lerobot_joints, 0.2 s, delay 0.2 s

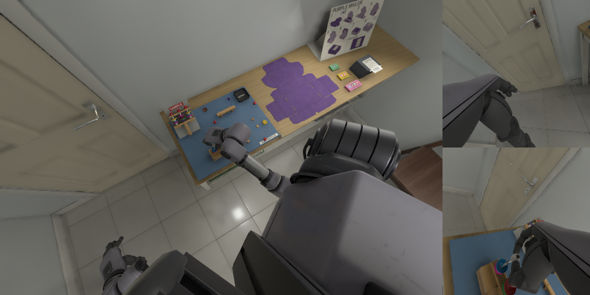R joints -21 -5 129 2 -72 -10, 349 -243 983, 0 0 -100, 99 12 0, 4, tips 15 31 108, 22 57 110, 5 44 66, -12 42 59, -27 39 54. L joints -14 6 128 4 -77 4, 390 290 1015, 0 0 -100, -100 0 0, 96, tips 15 12 123, 26 -105 124, 5 -106 125, -16 -106 122, -40 -102 103. Torso joints 626. Base. Camera 187 -45 1710, 16 -27 -95, -86 -51 0
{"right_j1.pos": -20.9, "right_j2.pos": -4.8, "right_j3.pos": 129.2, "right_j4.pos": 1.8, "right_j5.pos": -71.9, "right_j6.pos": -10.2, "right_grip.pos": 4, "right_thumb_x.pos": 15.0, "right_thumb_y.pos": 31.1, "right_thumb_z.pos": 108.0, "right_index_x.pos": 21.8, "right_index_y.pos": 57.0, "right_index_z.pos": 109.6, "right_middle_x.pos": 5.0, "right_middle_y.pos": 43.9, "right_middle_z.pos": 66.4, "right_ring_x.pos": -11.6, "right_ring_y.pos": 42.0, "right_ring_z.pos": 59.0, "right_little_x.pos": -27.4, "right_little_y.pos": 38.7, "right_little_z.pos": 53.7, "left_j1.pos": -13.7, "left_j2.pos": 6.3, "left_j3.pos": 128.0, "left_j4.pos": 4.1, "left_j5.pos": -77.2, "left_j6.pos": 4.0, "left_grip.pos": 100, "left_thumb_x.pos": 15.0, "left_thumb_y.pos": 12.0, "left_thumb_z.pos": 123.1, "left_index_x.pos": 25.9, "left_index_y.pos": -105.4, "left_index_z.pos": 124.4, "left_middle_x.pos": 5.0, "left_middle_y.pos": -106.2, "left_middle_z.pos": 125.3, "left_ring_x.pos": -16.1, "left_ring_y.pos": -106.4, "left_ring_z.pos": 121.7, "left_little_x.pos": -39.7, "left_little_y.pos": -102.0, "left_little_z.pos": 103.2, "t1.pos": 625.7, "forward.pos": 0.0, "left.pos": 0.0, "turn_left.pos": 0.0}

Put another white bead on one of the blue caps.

{"right_j1.pos": -21.4, "right_j2.pos": -4.8, "right_j3.pos": 127.3, "right_j4.pos": 1.9, "right_j5.pos": -69.5, "right_j6.pos": -10.4, "right_grip.pos": 0, "right_thumb_x.pos": 15.7, "right_thumb_y.pos": 34.0, "right_thumb_z.pos": 107.2, "right_index_x.pos": 21.8, "right_index_y.pos": 53.7, "right_index_z.pos": 108.1, "right_middle_x.pos": 5.0, "right_middle_y.pos": 43.9, "right_middle_z.pos": 66.3, "right_ring_x.pos": -11.4, "right_ring_y.pos": 41.2, "right_ring_z.pos": 59.7, "right_little_x.pos": -27.2, "right_little_y.pos": 38.3, "right_little_z.pos": 54.0, "left_j1.pos": -13.7, "left_j2.pos": 6.3, "left_j3.pos": 128.0, "left_j4.pos": 4.1, "left_j5.pos": -77.2, "left_j6.pos": 4.0, "left_grip.pos": 100, "left_thumb_x.pos": 15.0, "left_thumb_y.pos": 11.9, "left_thumb_z.pos": 123.1, "left_index_x.pos": 25.9, "left_index_y.pos": -105.4, "left_index_z.pos": 124.4, "left_middle_x.pos": 5.0, "left_middle_y.pos": -106.2, "left_middle_z.pos": 125.3, "left_ring_x.pos": -16.1, "left_ring_y.pos": -106.4, "left_ring_z.pos": 121.7, "left_little_x.pos": -39.7, "left_little_y.pos": -102.0, "left_little_z.pos": 103.2, "t1.pos": 625.7, "forward.pos": -0.2, "left.pos": 0.0, "turn_left.pos": 0.0}
